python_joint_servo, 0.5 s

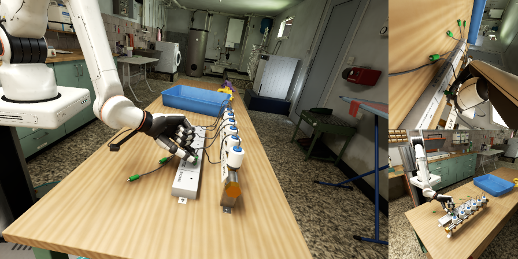R joints 33 38 122 97 61 112, 656 -178 70, 80 -30 -53, 30 95 -7, 0, tips 24 51 176, 24 80 178, 10 65 88, -15 61 79, -32 60 72. Torso joints 502. Base. Camera 577 -721 421, 12 90 -42, 99 -7 12
arm.servo_j([0.568, 0.657, 2.123, 1.694, 1.061, 1.957])
arm.gripper.move(0.000)
arm.move_thumb(0.024, 0.051, 0.176)
arm.move_index(0.024, 0.080, 0.178)
arm.move_middle(0.010, 0.065, 0.088)
arm.move_ring(-0.015, 0.061, 0.079)
arm.move_little(-0.032, 0.060, 0.072)
torso.move(0.502)
base.move(0.000, 0.000, 0.000)

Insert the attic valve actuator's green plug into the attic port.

arm.servo_j([0.569, 0.664, 2.121, 1.695, 1.061, 1.954])
arm.gripper.move(0.001)
arm.move_thumb(0.027, 0.078, 0.166)
arm.move_index(0.028, 0.053, 0.167)
arm.move_middle(0.010, 0.064, 0.088)
arm.move_little(-0.031, 0.060, 0.071)
